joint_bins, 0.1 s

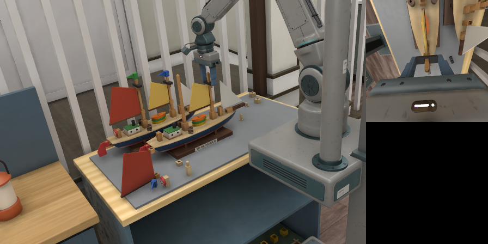R joints 4 22 18 107 -9 52 -71, 524 85 247, 0 -1 -100, 100 -1 0, 51. Torso joints 569. Base. Camera -566 868 703, 78 -46 -42, -55 -82 -13

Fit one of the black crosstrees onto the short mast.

128 127 128 128 128 129 128 96 128 128 128 128
